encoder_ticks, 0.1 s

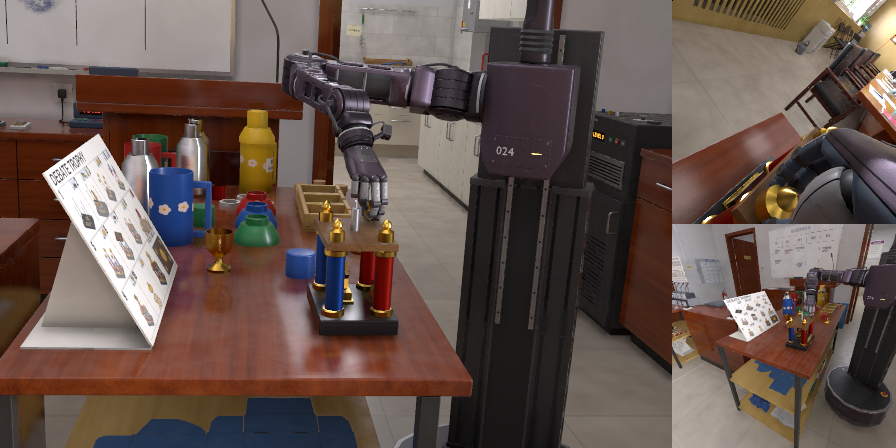R joints 109 75 -115 124 86 -46 7, 426 -209 930, -1 -1 -100, 73 69 -1, 16, tips 10 24 104, 19 54 104, 4 52 104, -8 33 51, -17 33 46. Torso joints 612. Base. Camera 1763 229 1245, -91 -34 -23, -36 93 5
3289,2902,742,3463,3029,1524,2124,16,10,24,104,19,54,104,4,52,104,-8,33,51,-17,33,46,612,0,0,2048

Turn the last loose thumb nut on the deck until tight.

3287,2887,745,3558,2759,1425,2596,2,16,44,97,18,46,102,5,47,102,-8,34,50,-17,33,45,611,0,0,2048
